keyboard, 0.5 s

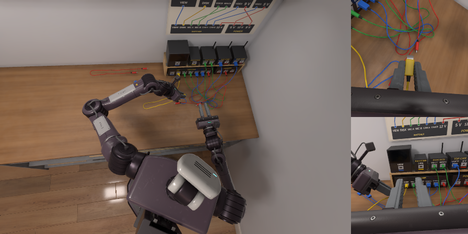R 259 889 375, -19 9 98, 98 0 19, 20. L 170 1004 488, 68 71 19, 47 -23 -85, 15. Base. Camera 1149, 12 94 32, 99 -12 0

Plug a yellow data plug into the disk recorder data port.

L> d26 r12 w37 q21 l1 x15
